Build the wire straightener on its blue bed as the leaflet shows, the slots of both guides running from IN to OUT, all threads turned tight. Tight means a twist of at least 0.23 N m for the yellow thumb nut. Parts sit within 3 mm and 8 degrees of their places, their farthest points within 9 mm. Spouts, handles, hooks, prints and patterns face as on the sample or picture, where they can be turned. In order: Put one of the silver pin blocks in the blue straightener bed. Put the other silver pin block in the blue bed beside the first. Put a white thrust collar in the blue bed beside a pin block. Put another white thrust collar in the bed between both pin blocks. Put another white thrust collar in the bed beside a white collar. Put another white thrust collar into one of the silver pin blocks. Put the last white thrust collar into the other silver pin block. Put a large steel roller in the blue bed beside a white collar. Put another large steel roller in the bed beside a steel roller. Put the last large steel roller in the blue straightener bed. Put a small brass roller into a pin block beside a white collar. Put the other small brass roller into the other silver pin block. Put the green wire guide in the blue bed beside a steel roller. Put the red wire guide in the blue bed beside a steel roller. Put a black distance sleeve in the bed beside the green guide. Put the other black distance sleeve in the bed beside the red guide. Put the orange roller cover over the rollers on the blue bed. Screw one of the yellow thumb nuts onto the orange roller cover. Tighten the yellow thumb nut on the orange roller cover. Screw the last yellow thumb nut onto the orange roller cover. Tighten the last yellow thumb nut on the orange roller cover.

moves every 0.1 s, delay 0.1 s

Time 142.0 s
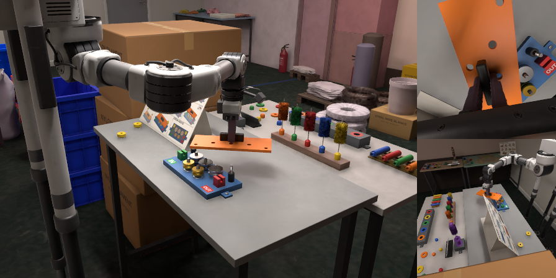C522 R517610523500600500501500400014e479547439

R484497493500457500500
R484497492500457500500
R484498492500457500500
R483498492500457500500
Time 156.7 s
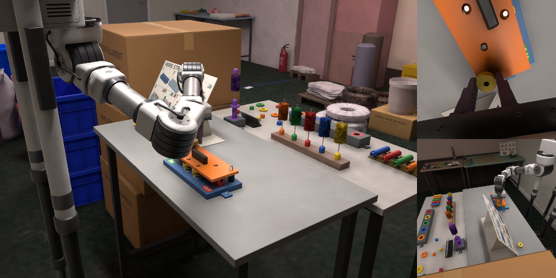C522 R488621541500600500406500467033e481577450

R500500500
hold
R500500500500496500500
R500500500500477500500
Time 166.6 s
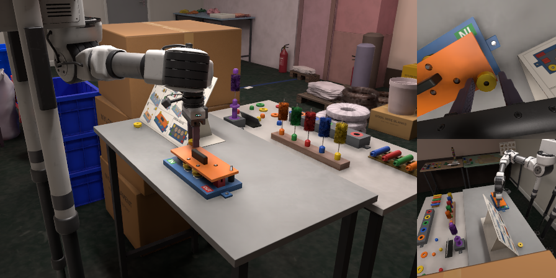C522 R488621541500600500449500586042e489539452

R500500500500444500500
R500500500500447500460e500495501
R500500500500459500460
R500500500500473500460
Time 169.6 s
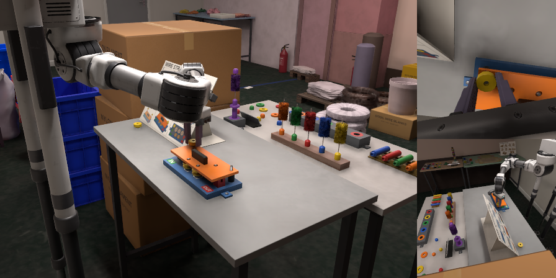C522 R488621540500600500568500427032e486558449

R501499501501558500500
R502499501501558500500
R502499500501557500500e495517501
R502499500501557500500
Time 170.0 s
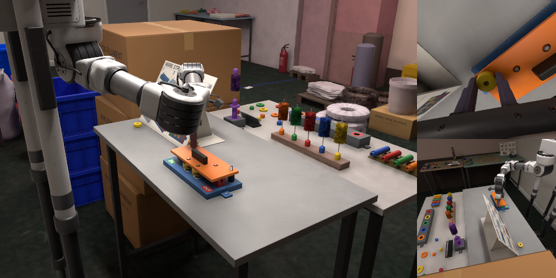C522 R488621540500600500491500400032e485565449

R502499500500558500500
R502499500500558500500e494521500
R502499500500558500500
R502499500500554500510
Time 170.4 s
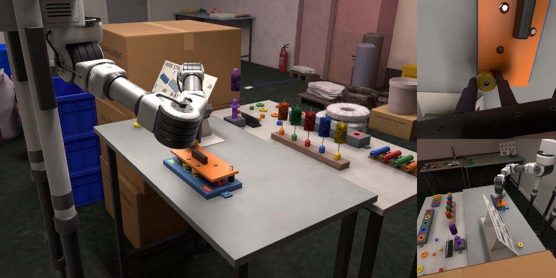C522 R488621541500600500420500440032e483573450

R502499499500535500500
hold
hold
R500499500
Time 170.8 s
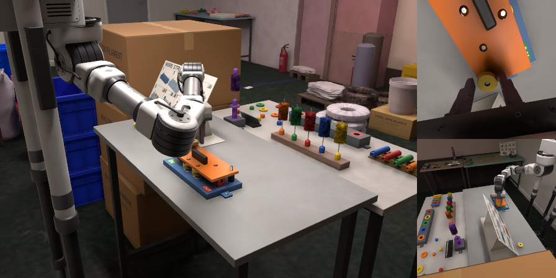C522 R488621540500600500405500467042e482575450

hold
R500500500500496500500
R500500500500477500500
R500500500500457499500
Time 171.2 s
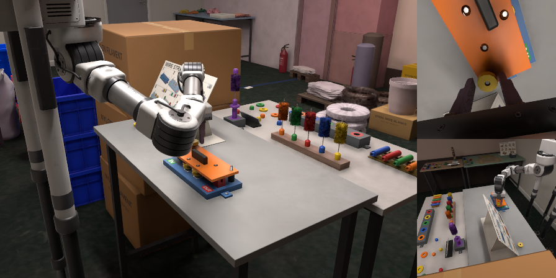C522 R488621540500600500411500455042e482574450

R499500500500446499500e504485498
R499500500500444500500
R500500500500444500500
R500500500500444500500
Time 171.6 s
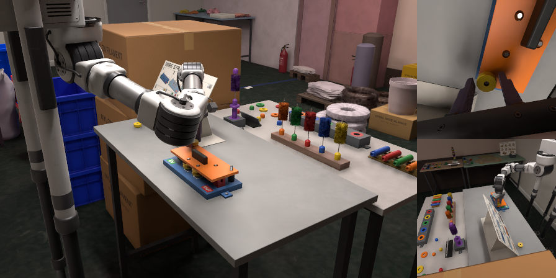C522 R488621540500600500470500405042e484567449

R500500500500444500500
R500500500500444500500
R500500500500444500500e503487500
R500500500500444500500
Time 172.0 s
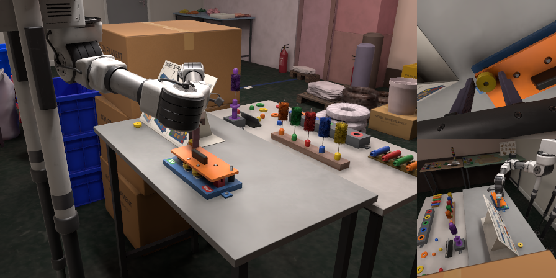C522 R488621540500600500549500413042e486559449

R500500500500444500500
R500500501500444500500
R500500500500444500500
R500500500500444500500e502489501
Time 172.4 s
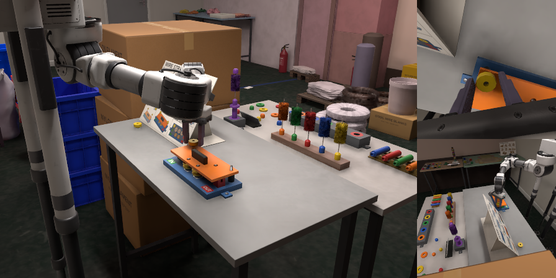C522 R488621540500600500597500476042e488553450

R500500500500444500500
R500500500500444500500
R500500500500444500500
R500500500501444500500
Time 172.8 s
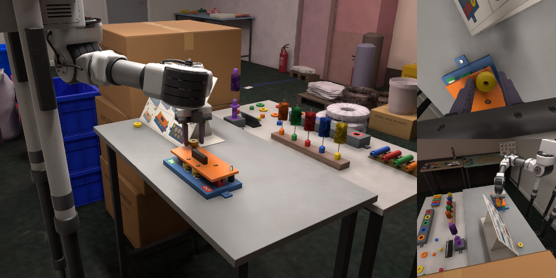C522 R488621540500600500584500554042e488548450

R500500500501444500500e500491500
R500499500500444500500
R500500500500444500500
R500500500500444500500
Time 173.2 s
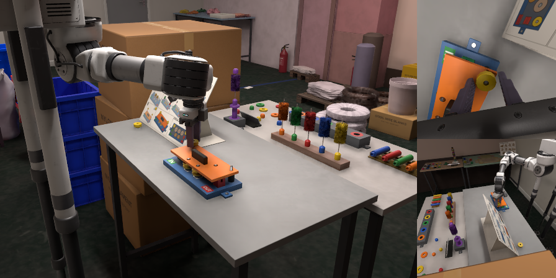C522 R488621540500600500518500598042e489543451

R500500500500444499500e501492503
R500500500500444499500
R500500500500444500500
R500500500500444500500
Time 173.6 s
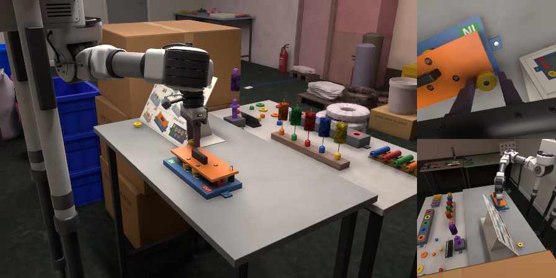C522 R488621540500600500440500580042e489539452

R499500500500444500500e501493503
R500500500500446500460
R500500500500459500460
R500500500500474500460
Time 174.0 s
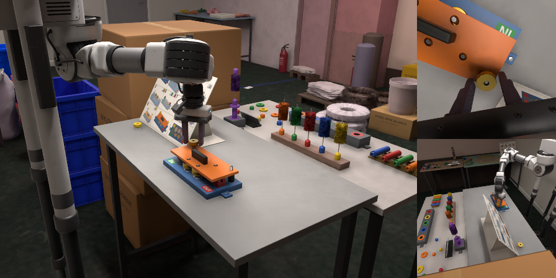C522 R488621540500600500402500520042e490536453

R500500500500487500500
R500500500500496500465
hold
hold
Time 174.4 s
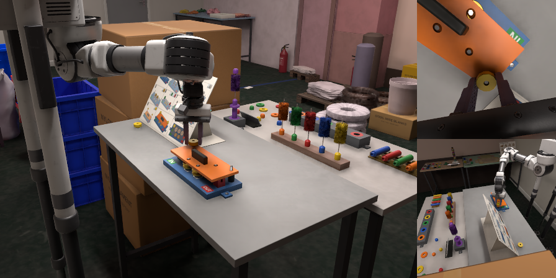C522 R488621540500600500400500509032e490535453

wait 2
R500500500500522500500e499507498
R500500500500544500500
R500500500500553500500
R500500500500554500500
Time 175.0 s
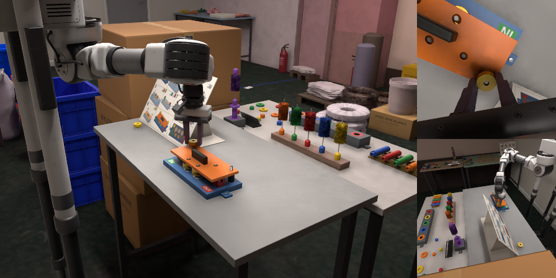C522 R488621540500600500412500547032e489538452

R500500500500554500500e499510497
R500500500500554500500
R500500500500554500500
R500500500500554500500e500509499
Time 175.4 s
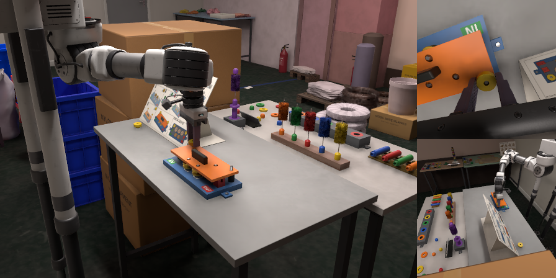C522 R488621540500600500471500596032e489541451

R500500500500554501500
R500499500500554501500
R500499500500554500500
R500499501500555500500e499513499
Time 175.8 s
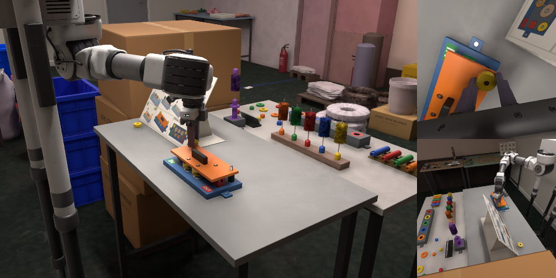C522 R488621540500600500547500588032e489545450

R500499501500555500500
R500499501500554500500
R500499501501554500500
R501499501501554500500e497514497
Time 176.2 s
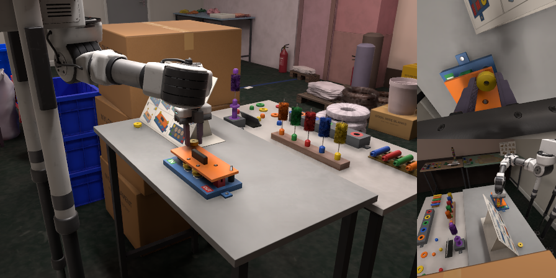C522 R488621540500600500596500528032e488550450

R501499501501554500500
R501499501501554500500
R501499501501554500500
R501499501501554500500e497514499
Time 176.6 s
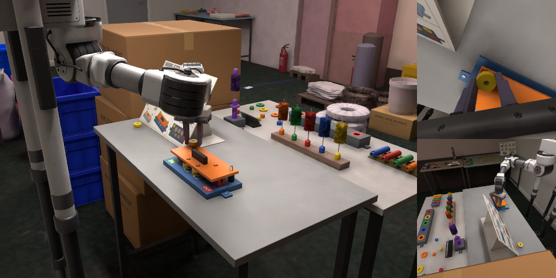C522 R488621540500600500588500452032e487555449

R501499501501554500500
R501499501501554500500e496517499
R501499500501555500500
R501499500501555500500
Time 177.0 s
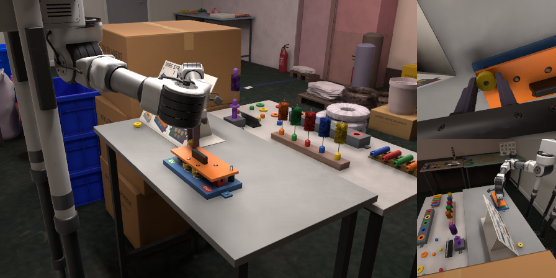C522 R488621540500600500528500404032e486562449

R502499500501554500500e495517500
R502499500501550500510
R502499500501533500500
hold
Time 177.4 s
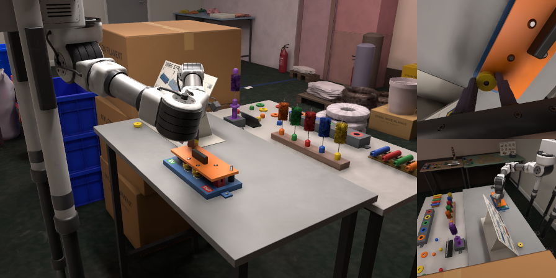C522 R488621541500600500457500410032e484568449

hold
hold
R500500500500500500500
R499500500500497500500
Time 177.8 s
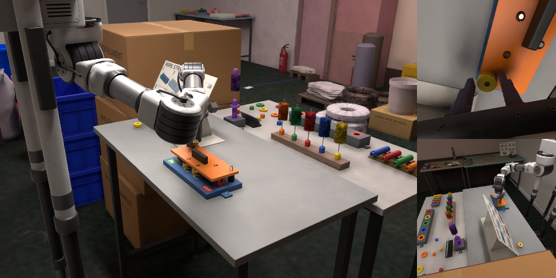C522 R488621540500600500452500412042e484568449

R499500500500482500500
R500500500500465500500
R500500500500457500500
R500500500500455499500
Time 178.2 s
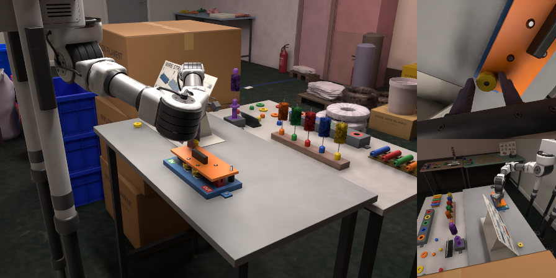C522 R488621540500600500484500401042e485563449

R500500500500455499500e502490500
R500499500500456500500
R500500500500456500500
R500500500500457500460
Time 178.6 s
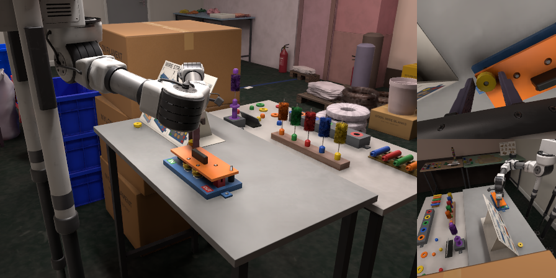C522 R488621540500600500546500411042e486559449

R499500500500465500460
R500500500500476500460
R500500500500488500500
R500500501500496500460
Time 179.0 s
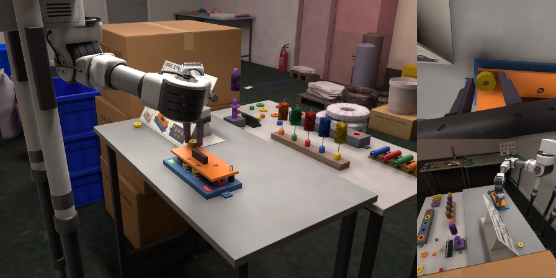C522 R488621540500600500580500441034e487555449

hold
hold
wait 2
R501500500500512500500
R501500500500525500500e498509498
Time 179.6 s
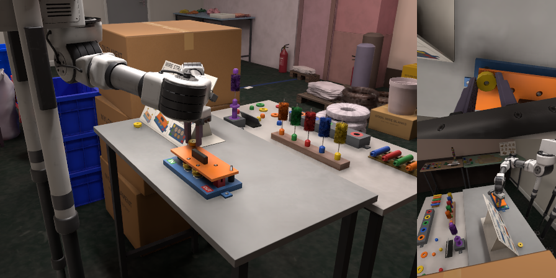C522 R488621540500600500580500440032e487556449

R501500500500531500500
R501500500500532500500
R500500499500534500500
R500500499500533500500
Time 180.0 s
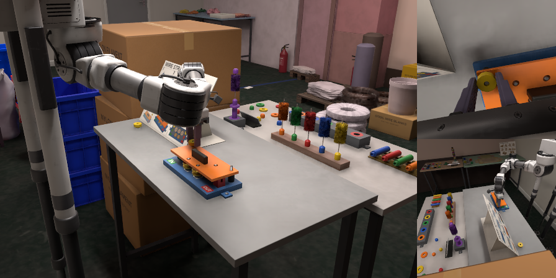C522 R488621541500600500548500412032e486559449

R500500500500526500500
R500500500500517500500e498509500
hold
R500500500500503500500
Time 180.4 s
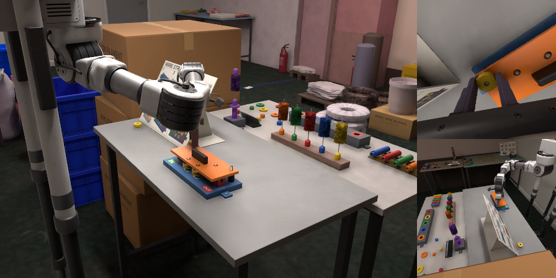C522 R488621540500600500519500402033e485562449

hold
hold
R500500500500501500510
R500500500500501500507
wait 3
